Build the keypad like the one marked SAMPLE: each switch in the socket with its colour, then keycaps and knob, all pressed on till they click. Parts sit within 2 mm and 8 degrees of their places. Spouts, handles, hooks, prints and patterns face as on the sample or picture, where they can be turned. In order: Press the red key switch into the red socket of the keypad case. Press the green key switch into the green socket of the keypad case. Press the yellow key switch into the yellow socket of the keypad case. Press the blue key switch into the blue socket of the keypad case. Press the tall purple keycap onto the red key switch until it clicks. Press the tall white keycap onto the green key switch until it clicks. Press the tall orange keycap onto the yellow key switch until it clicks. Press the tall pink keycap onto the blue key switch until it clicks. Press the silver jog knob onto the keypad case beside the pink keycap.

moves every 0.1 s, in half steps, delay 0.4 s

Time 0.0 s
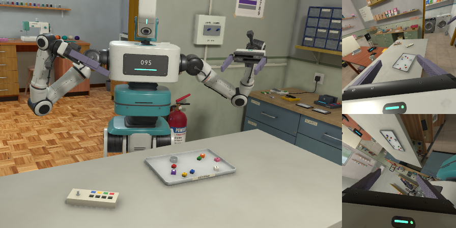C517 R437562568591533475512538592128e359611600 L570554578455530416413506549128e595603663

hold
B504500506
B516500520
B530501537
L503504494 B542502551
R505502497 L504502499 B548503559
B547502559
B540502551
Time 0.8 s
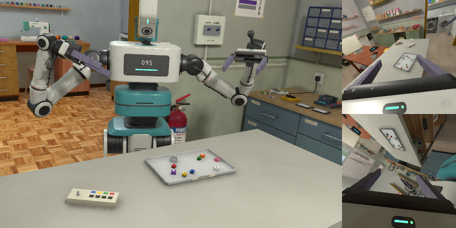C517 R442562560592532480507538592128e363611587 L575554578460530413410507544128e595603664

L498500501 B529501536
B515501518
R497498503 L497498501
R495498502
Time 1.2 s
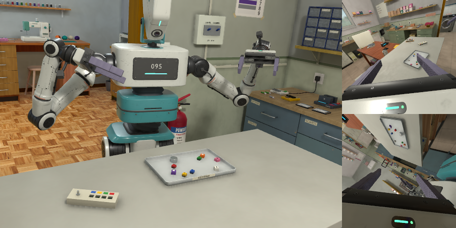C517 R465562537594533497490538592128e381611551 L592554578475530408404506528128e596603667

hold
hold
hold
L498500499
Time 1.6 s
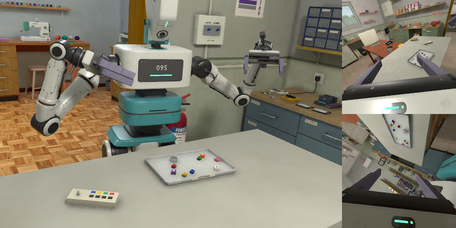C517 R469562534595533500487538592128e386611544 L595554578478530407403506525128e597603667

hold
hold
hold
hold
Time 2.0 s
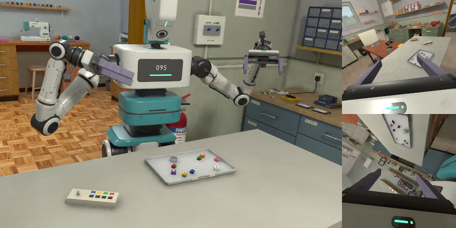C517 R469562534595533499488538592128e385611545 L595554578478530407403506525128e597603667

R501500503
R504496506501496498500
R510490514503492497500
R516484525506488494500e498492495
R521478535509484493500e494490494
R526474546514480490500e496490492
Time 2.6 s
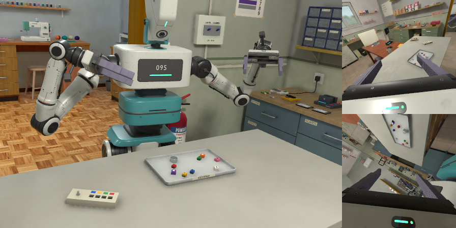C517 R469562534595532500487538592128e385611545 L595554578478530407403506525128e597603667

R527466554517476487500e499488491
R527460561522472487500e498486489
R525454566526470486500e498484487
R522446568533470486500e498482487
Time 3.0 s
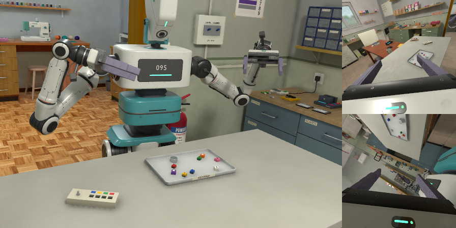C517 R473558540595528511479533592128e385610544 L595554578478530407403506525128e597603667

R519440566541468487500e497480486
R515432559547468487500e497480486
R513426547555470490500e495478485
R514424531562474495500e494476487
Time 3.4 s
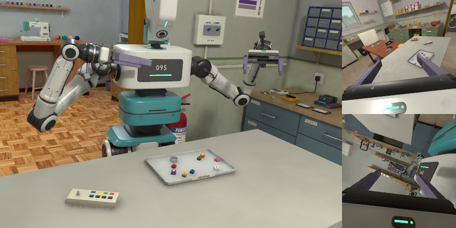C517 R479547556592512538460517590128e384605540 L595554578478530407403506525128e597603667

R519424511570478500500e493474489
R526428486576482502500e490474492
R537438458582486508500e488472491
R550454431588492515500e490470492
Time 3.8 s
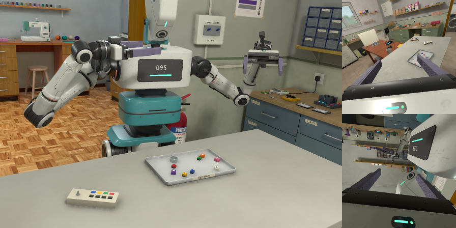C517 R482533566582490556443489581128e383601537 L595554578478530407403506525128e597603667

R563476404592500521500e489470494
R572506377597508527500e487472495
R574536361598514529500e489474496
R567558356595518530500
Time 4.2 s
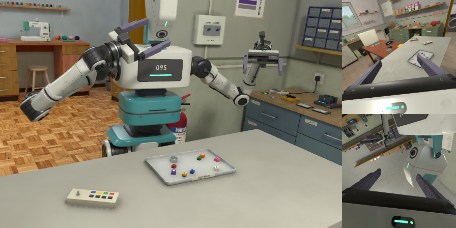C517 R489519561576461552435445553128e381594535 L595554578478530407403506525128e597603667

R556576363593520531500
R543584375590522528500
R531586392585522524500
R522586410579522522500
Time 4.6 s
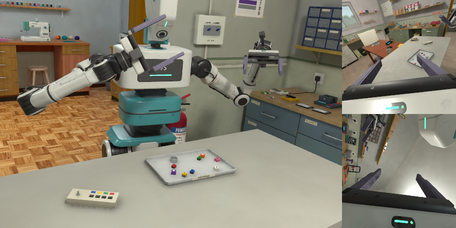C517 R505522534587452513452412502128e379588533 L595554578478530407403506525128e597603667

R515586429574522520500e528508482
R509586446570522519500e532514482
R503588463568520518500e530510483
R498586476563520519500e528508482
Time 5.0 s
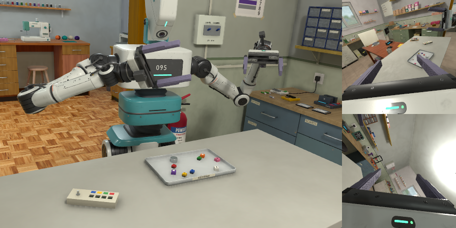C517 R514543506593479471466424445128e382586530 L595554578478530407403506525128e597603667

R491586488558518521500e531504484
R487582500554518522500e530502483
R484580509549518522500e530500483
R479574516543516522500e528502487
